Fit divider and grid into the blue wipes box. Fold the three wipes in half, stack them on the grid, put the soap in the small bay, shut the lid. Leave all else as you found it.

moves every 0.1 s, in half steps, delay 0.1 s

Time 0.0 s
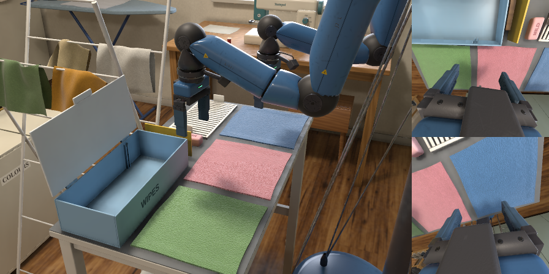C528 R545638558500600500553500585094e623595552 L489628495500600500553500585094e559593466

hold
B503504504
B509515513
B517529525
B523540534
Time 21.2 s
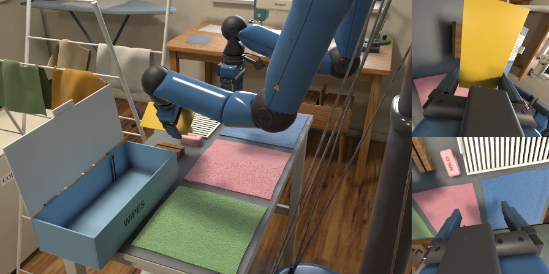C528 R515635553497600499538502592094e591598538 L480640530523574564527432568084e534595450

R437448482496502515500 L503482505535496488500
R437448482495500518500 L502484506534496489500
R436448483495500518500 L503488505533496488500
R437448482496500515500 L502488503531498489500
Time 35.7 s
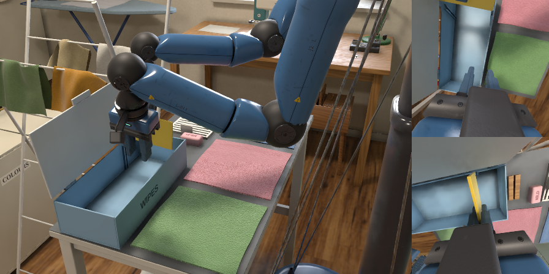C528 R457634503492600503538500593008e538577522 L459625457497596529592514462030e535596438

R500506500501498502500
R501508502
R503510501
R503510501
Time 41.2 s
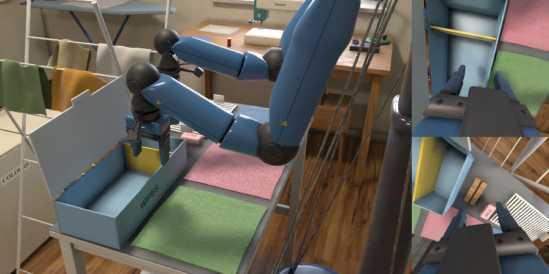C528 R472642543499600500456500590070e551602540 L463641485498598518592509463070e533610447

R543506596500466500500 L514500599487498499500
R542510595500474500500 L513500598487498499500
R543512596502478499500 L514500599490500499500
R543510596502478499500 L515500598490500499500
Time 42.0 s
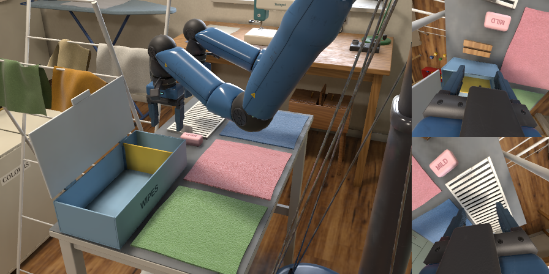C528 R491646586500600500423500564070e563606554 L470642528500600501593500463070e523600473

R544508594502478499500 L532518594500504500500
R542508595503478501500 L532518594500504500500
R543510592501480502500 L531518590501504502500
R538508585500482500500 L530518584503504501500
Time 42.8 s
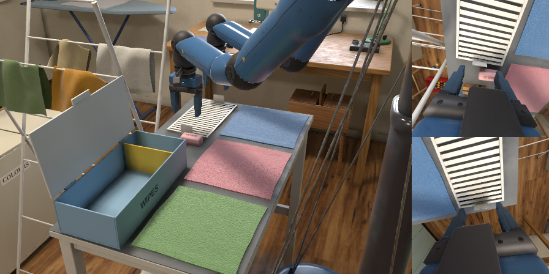C528 R507650620500600500409500542070e565603566 L482650563500600500591500459070e522587493

R502498499
L502500499500502500500
L502500499
hold
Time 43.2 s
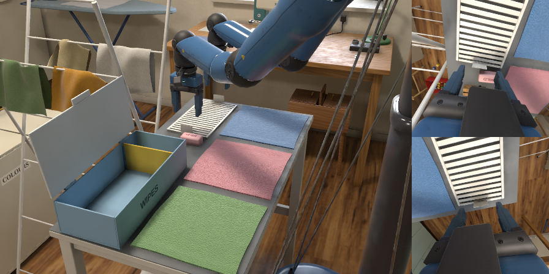C528 R508650620500600500409500542070e565603566 L482650563500600500591500458070e522586494

hold
hold
hold
hold
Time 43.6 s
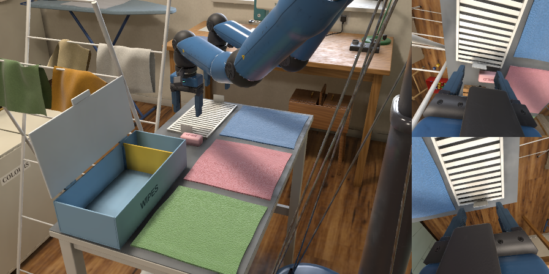C528 R508650620500600500409500542070e565603566 L482650563500600500591500458070e522586494

R500518500500498500490 L498518501500498500490
R500538500 L499540503
R502556499 L499558503
R502562499 L499564503
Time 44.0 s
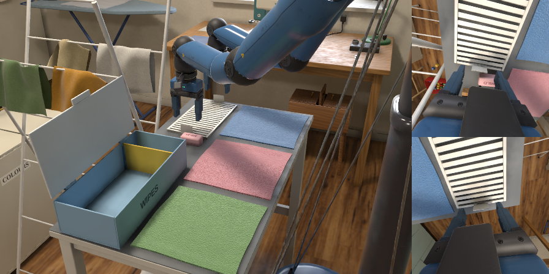C528 R508658620500600500409500541070e565604565 L482658563500600500591500459064e521585495

R500548500 L500548500
R500528500 L502528499
R500510500 L500510500
hold
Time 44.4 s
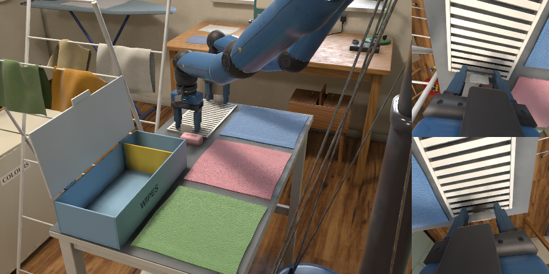C528 R508665620500600500409500541060e566604565 L482665564500600500591500459060e520582497

R500498500
R500500500500500500460 L500500500500500500460
R500500500498500501460 L500500500500500500460
R500498500500500500460 L500500500500500500460
L502500499500500500460
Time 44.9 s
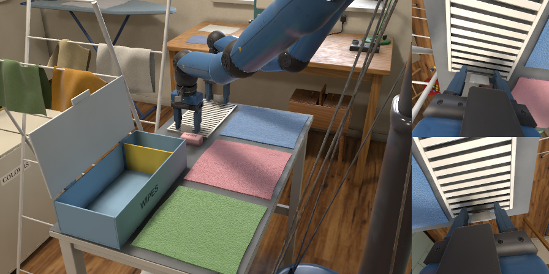C528 R508665620500600500409500541060e566604565 L482665564500600500591500459047e520582497

R501500497500500500460 L502498499500500500460
R499500498500500500460 L502498499500500500490
R500500500501500502490 L500500500500500500490
R500500500501500502490 L500500500500500500490
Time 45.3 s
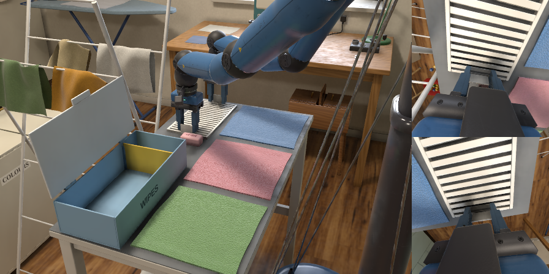C528 R508665620500600500409500541043e566604565 L482665563500600500591500459043e520582497

R500500500500500500490
hold
hold
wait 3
R500484500 L500484500
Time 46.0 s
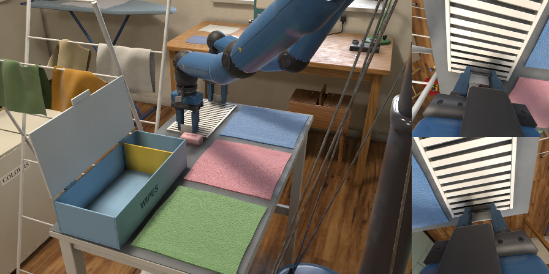C528 R508665620500600500409500541043e566604565 L482665563500600500591500459043e520582497

R500464500 L500464500500502500500
R500436500 L501436502
R501414497 L502414499
R497412488500500500500 L497410488
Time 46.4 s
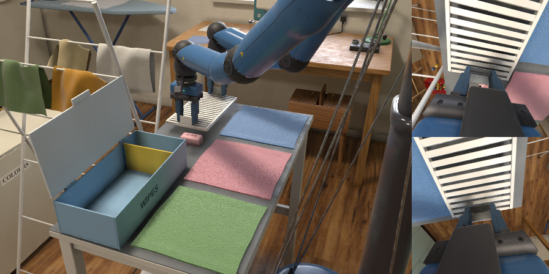C528 R508652620500600500409500541043e565603566 L482652564500600500591501459043e522586494

R489422473 L489422473
R479446451 L481446450
R468470427 L471470428
R461488410 L464488411
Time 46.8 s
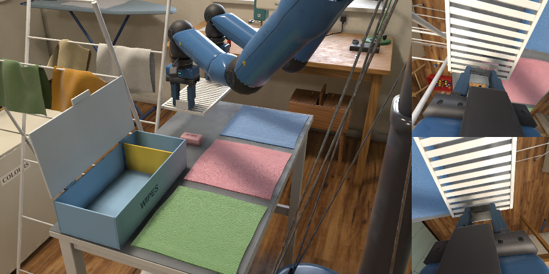C528 R503640610500600500409500541043e563604562 L477640553500600500591501459043e521592487

R459496403 L460498401
R459498400499498503500 L461502399500498500500
R459500400 L461502399498498501500
R457500401 L460502401
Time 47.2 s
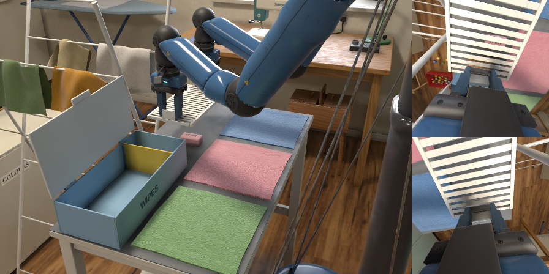C528 R494639588500600501409499541043e562605554 L468639531499600501591501459043e521599473

R457498401 L460502401
R457498401498498501500 L459502400497498499500
R459498400497496502500 L459502400498498497500
R459498400 L459502400
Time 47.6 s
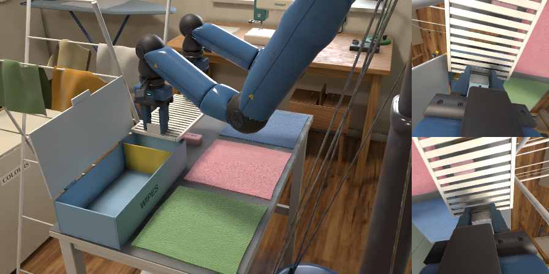C528 R484639566500600500409500541043e558605547 L459639509500600501591501459043e521603463

R457498401 L461502399497498499500
R457498401 L459500400
R457498401498498501500 L459502400497498499500
R457498401 L459502400
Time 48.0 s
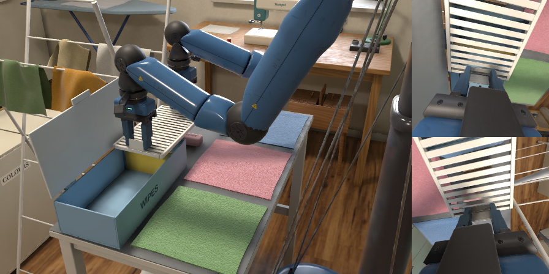C528 R475639544500600500408500540043e552602540 L450639487500600501592500460043e519605454

R457498401 L459502400
R457498401498496504500 L459502400
R457498401 L459502400497498499500
R457498401 L459500400
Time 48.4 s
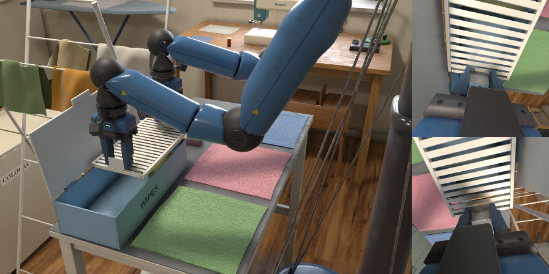C528 R465639522500600500408500539043e543597531 L441640465500600501592500461043e516604447

R459498403 L459500403
R462498408498498501500 L462502408500498500500
R464498418 L466502417500496500500
R475498442 L475500442
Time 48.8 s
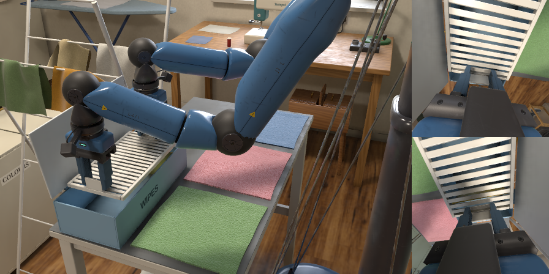C528 R456639502500600500407500538043e534587522 L433640444500600501592500462043e510602440

R487498466 L484500465
R494498484 L493500486
hold
hold
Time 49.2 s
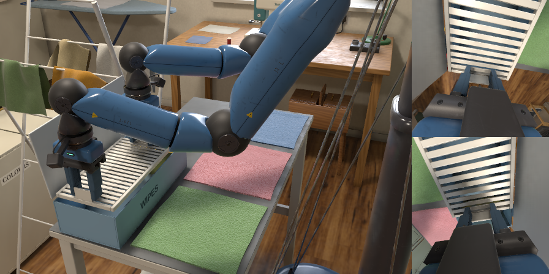C528 R454639497500600500407500538043e531585519 L431640439500600501592500462043e508601438

L498500501
hold
hold
hold
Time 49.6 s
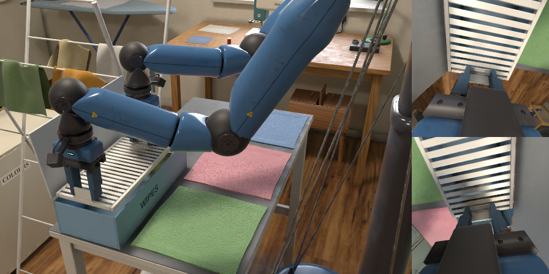C528 R454639497500600500407500538043e531585519 L431640439500600501592500462043e508601438

hold
hold
R500502500500498500500 L500502500497496499500
R498508501 L499504498
R498510501501496502500 L499506498
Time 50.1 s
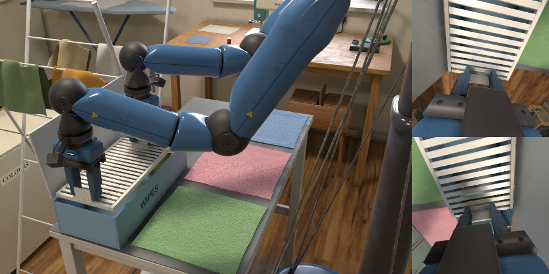C528 R454640497500600500407500538043e531584519 L431640439500600500593500462043e508601438

R500510500 L502508499500496500500
R502510499 L502508499
R503510501 L500508500
R503512501 L500508500
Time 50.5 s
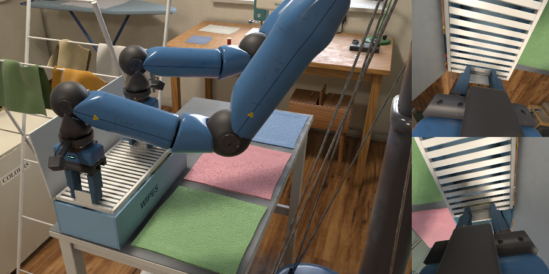C528 R454642497500600499407500537043e531584519 L431642439499600500593500463043e509601438

R501512502 L500510500
R501512502 L500510500
R501510502 L500508500
R503506501
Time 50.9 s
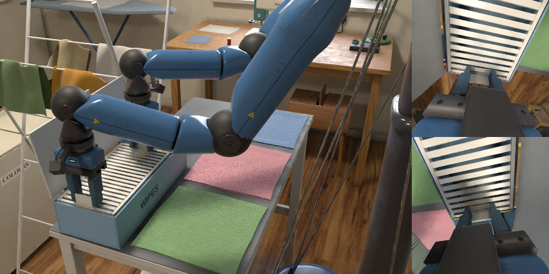C528 R454644497500600499407500537043e531584519 L431644439500600500593500463043e509602438

hold
hold
hold
R503514501 L500512500
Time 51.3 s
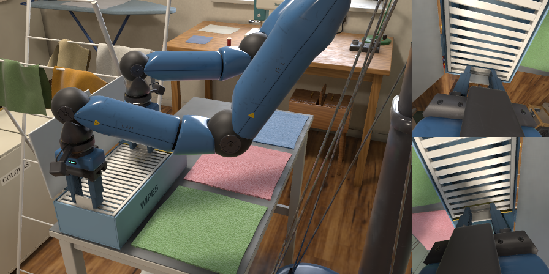C528 R454645497499600499407500537043e531585519 L431645439499600500593500463043e509602438

R501530502 L500528500
R501550502 L502550499
R500566500 L502564499501498497500
R502566499502500499500 L501564497
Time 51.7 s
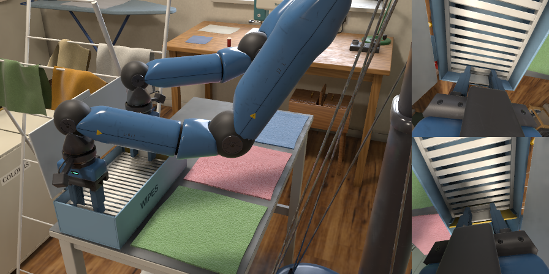C528 R454655497500600499407500536043e530583519 L431656439500600500593500463043e511602438

R501556502 L500552500
R501538502 L500534500500498500500
R501520502 L500516500
R501508502 L502504499
